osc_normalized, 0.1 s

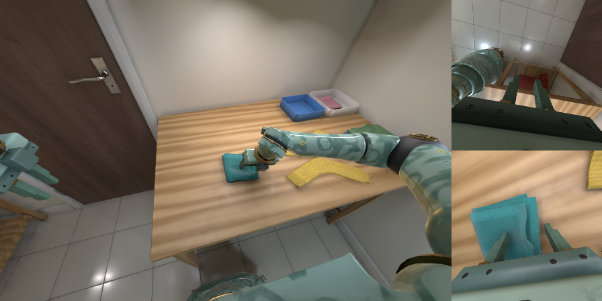R 488 -205 20, 33 8 -94, -11 -99 -12, 72. L 438 343 191, 1 -1 -100, 100 1 1, 30. Base. Head -14 49. Camera 176 -19 509, 64 -16 -75, -25 -97 0

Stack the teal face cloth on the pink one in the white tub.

[-0.002, 0.001, 0.003, -0.002, -0.002, 0.006, 0.43, 0.000, 0.000, 0.000, 0.000, 0.000, 0.000, 0.46, 0.000, 0.000, 0.000, 0.000, 0.000]
